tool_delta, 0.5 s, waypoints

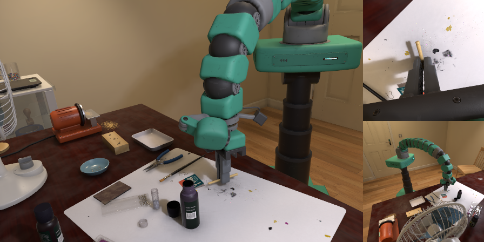R 69 364 549, 0 100 -1, 37 -1 -93, 4. Camera 1139, -3 37 93, 100 7 0

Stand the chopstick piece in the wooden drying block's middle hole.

R521503500501500565502
